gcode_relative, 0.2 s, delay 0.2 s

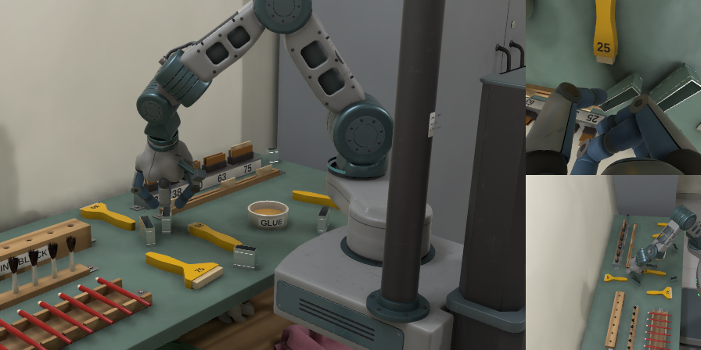R 554 52 59, 29 -29 -91, 70 72 0, 30, tips 0 -25 158, -15 0 128, 0 24 157, 23 0 97. Base. Camera -534 1012 615, 62 -72 -33, -75 -66 2

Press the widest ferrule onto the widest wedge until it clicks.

G91 G1 X-0.4 Y0.0 Z-6.4 A0.0 B0.0 C0.0 S29.8
